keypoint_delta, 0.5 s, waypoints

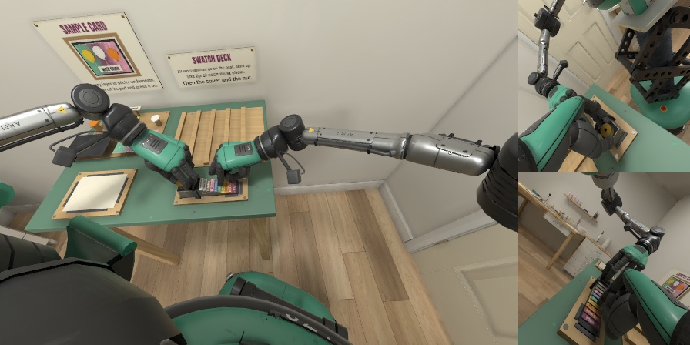R -124 410 255, -50 86 -8, -85 -51 -16, 0, tips 21 44 80, 17 48 125, 6 44 74, -10 40 66, -22 39 60. L -219 384 245, -1 100 0, -95 -1 32, 22, tips 15 -29 124, 24 -65 125, 7 -66 125, -10 -40 65, -22 -39 59. Base. Head 23 47. Camera 1244, -5 82 56, 100 7 0

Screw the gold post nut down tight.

R499503500502500499501500499t500500500i499506501m500500500r500500500l500499499 L499500500520501497485500505t501489497i499504499m499505498r500500498l501500497 B500500500
